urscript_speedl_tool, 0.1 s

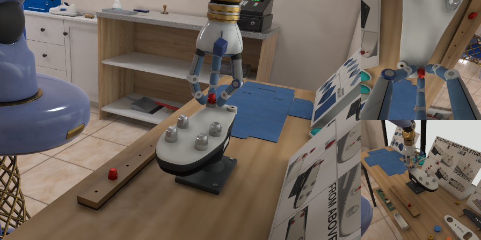R 81 206 634, -1 100 0, -81 -1 59, 22, tips 0 -19 147, 17 10 147, -16 9 146. Base. Camera 356, 3 38 92, 100 -8 0

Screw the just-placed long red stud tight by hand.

speedl(in_tool([0.000, 0.000, 0.000, 0.00, 0.00, 0.00]), a=5)
rq_move(227)
set_thumb([0.000, 0.047, -0.002])
set_index([-0.051, -0.031, 0.000])
set_middle([0.042, -0.019, -0.001])
set_base([0.000, 0.000, 0.00])
